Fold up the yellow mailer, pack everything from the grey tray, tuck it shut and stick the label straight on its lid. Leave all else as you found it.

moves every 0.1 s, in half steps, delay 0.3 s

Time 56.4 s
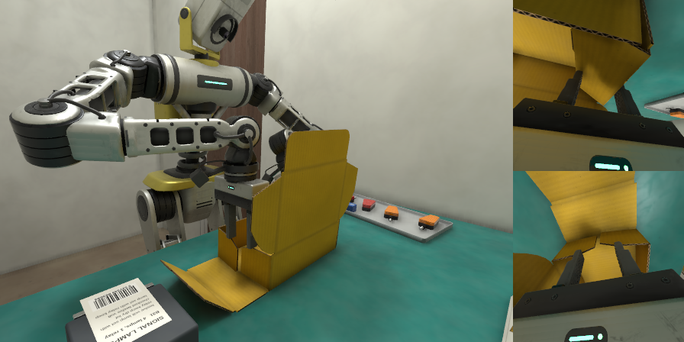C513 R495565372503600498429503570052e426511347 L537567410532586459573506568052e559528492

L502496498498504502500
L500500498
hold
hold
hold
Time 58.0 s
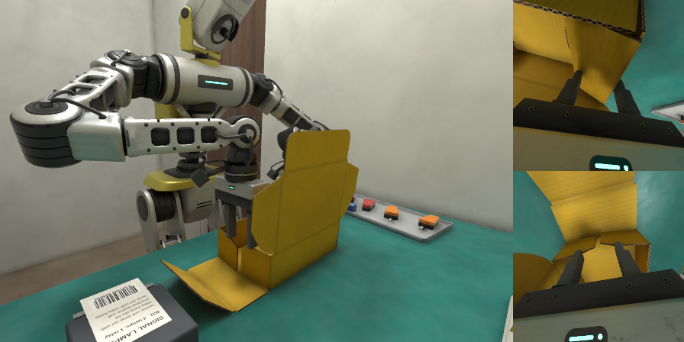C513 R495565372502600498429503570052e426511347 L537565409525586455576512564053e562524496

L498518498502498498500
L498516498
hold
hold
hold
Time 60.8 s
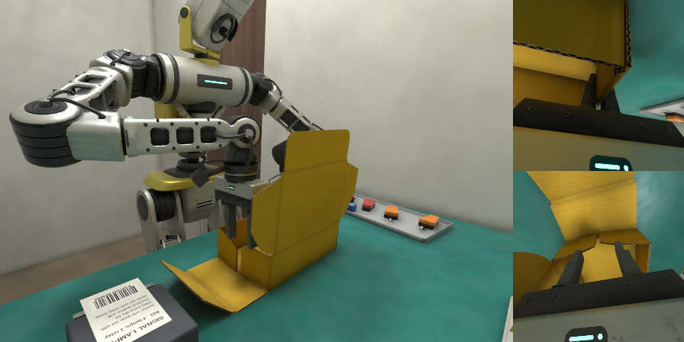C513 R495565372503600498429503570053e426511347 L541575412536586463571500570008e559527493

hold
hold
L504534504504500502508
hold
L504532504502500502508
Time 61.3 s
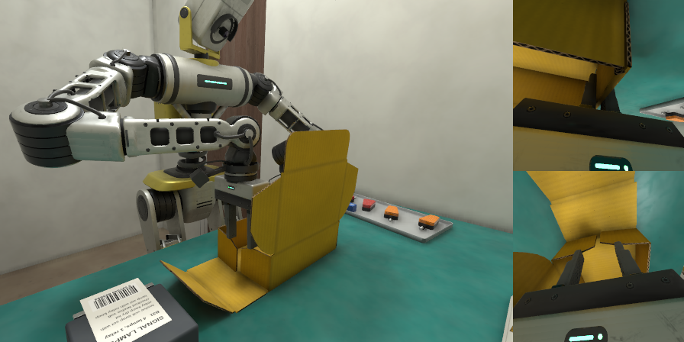C513 R495565372503600498429503570053e426511347 L541575412536586464571500570008e559527493

L504520502
L504522502
L504530504
L504538504
L504544504
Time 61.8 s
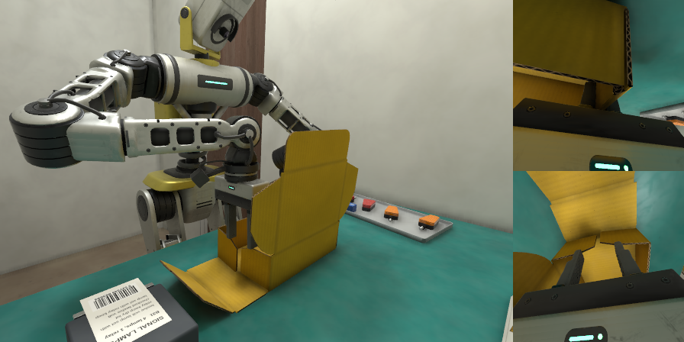C513 R495565372503600498429503570053e426511347 L541578412535586464571500570009e559528494

L504542502
L504538502500500498508
hold
L506536502
hold
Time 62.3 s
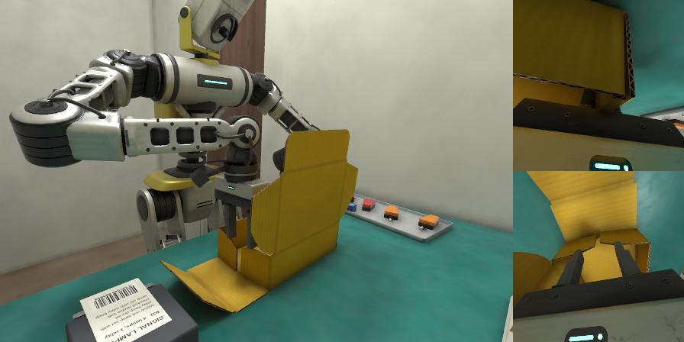C513 R495565372503600498429503570052e426511347 L541580412534588465571501570010e558529494

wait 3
R496482496502504502500 L506520500498500496490
R492456490502514502490 L504506498
R479452475502536496500 L504502498
R463468463504556494492
R453488453506566492500
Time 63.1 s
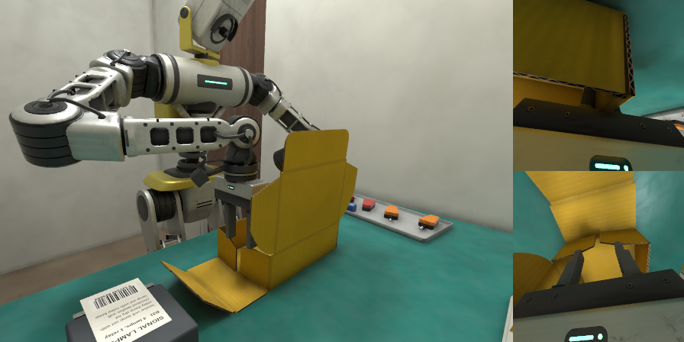C513 R494564372502600499430502571053e426510347 L541580412533588466571500570009e558529494

R453498449504568492491
R453504449504568492500
R453508449504568492492
R453510449504568492500
R453514449504568494500
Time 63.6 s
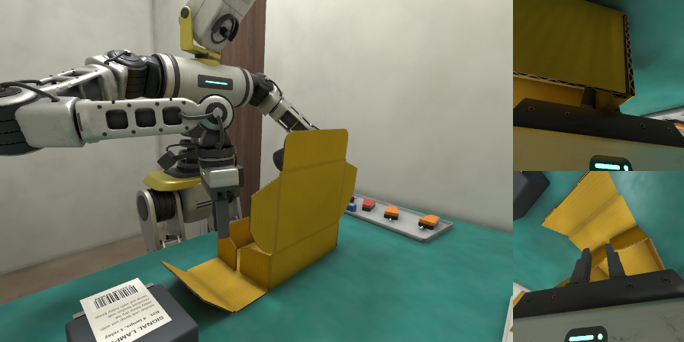C513 R485557362507600500472502596025e411506346 L541580412533588466571500570009e558529494

R453520451504568494500
R455528453504568492483
R459540459504568492500
R467550469506564492500
R486556486510538490500
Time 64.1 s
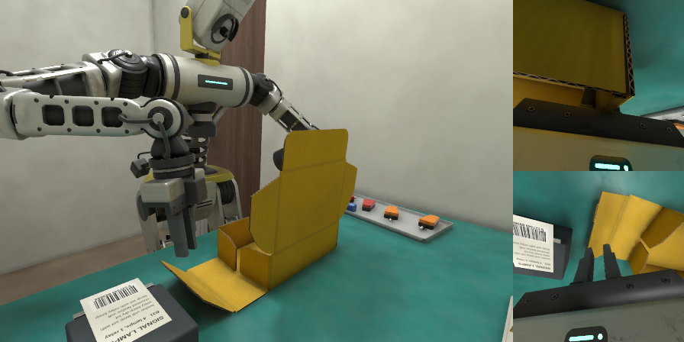C513 R472559348513599496534499594017e393502350 L541580412533588466571500570009e558529494

R502554504514510486500
R516546516514498484500e500506502
R527536521516496484500
R535516527518494484500
R537498531518496484500
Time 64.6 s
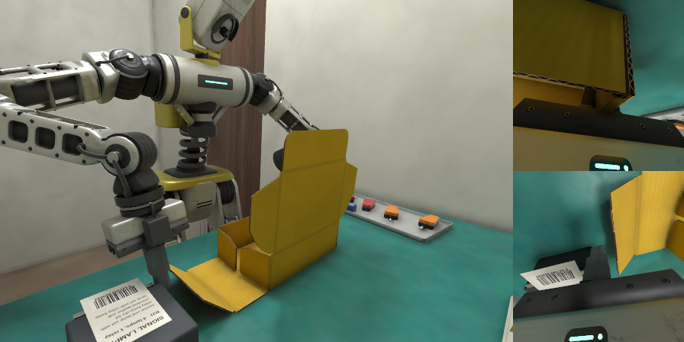C513 R466572343521598498569487571000e385501353 L541580412533588466571500570009e558529494

R543478535512498488500
R547470543
R547466539
R541464533500498500500
R533468527
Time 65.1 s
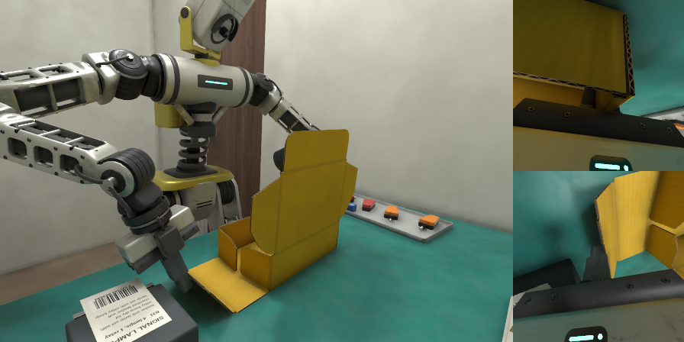C513 R474574349534593511564468570000e386503353 L541580412533588466571500570009e558529494

R525476521498500502500
R518482516494502506500
R514486514490502508500
R510488508
R506490504498500502527
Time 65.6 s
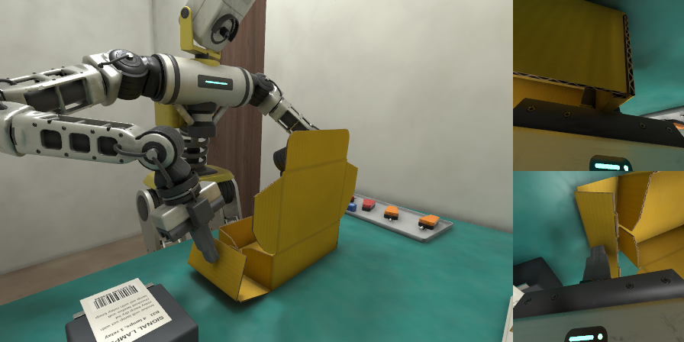C513 R483566358534593512564468570000e393506351 L541580413534588467570500571009e558529494

R506494502502500498500
R506496504504500494525
R504498504506500494500
R504500504506498496520
R508504508504498496500
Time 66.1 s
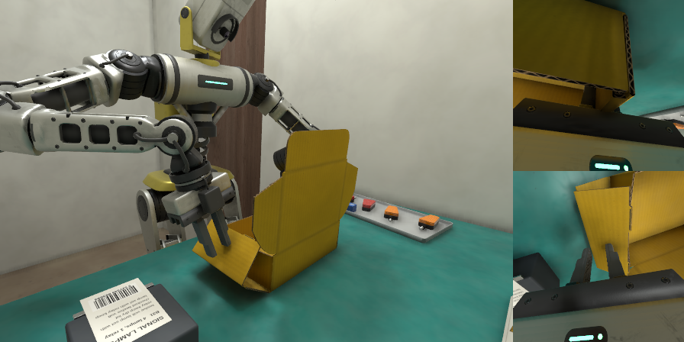C513 R486563360530595508565473571027e397507350 L541580413534588467570500571009e558529494

R514508514504500496504
R521516521504500496500
R529522527
R535518533496500498500
R539510535486502500500
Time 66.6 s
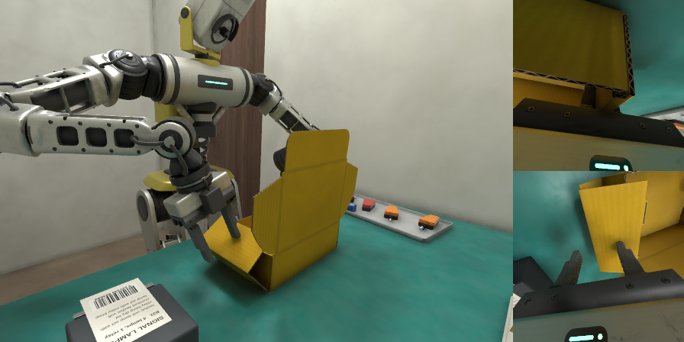C513 R488563362535593512563467570058e397508350 L541580413534588466571500571009e558529494

R539506535478504507500
R539508533472506511495
R533508525468508515500
R522508517468510515495
R512512506472508511500
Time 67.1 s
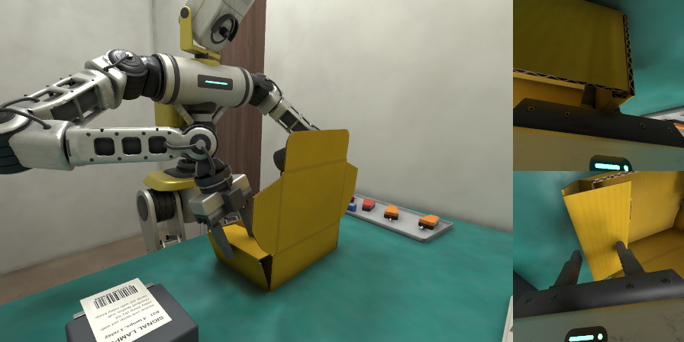C513 R496566370535594504564473572058e407515350 L541580413533588467571500571009e558529494

R504516500480506503492e528508507
R500524498488502496500e502506504
R500532500492500492489e488510506
R496536498494498492500
R496538500496498490490
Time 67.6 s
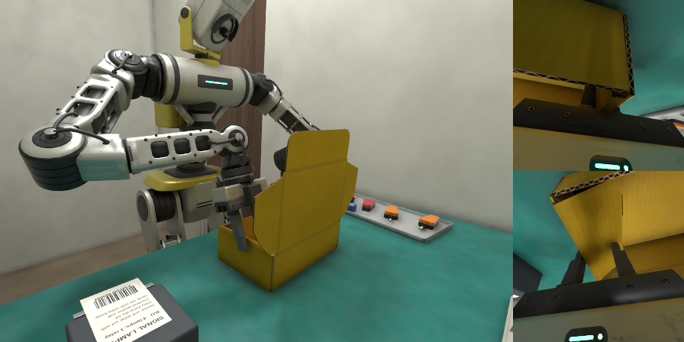C513 R501568373524594477571499570043e424521352 L541580413534588467571500571009e558529494

R494536496496500490490
R492536496496500492490
R488532492496500492490
R488530492496500494491
R490526492496500498492
